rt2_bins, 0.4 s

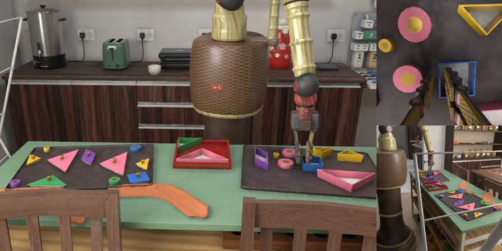R 452 414 41, -2 6 -100, -21 98 6, 22. Base. Camera 1829 484 675, -87 -33 -36, -35 94 0

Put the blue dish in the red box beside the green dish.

0 128 128 127 128 128 128 255 128 128 128
